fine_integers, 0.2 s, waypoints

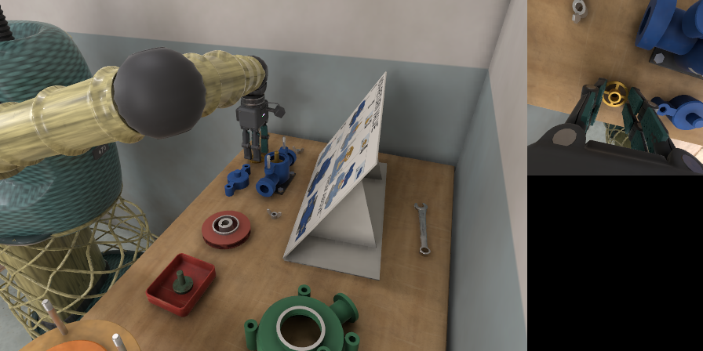R 558 196 31, 0 0 -100, -21 -98 0, 38. Camera 798 -665 569, -20 79 -58, 97 22 -4
55794,19632,3114,-31236,3293,-21,3839

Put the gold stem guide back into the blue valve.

55729,19675,2598,-31210,3295,-41,3838
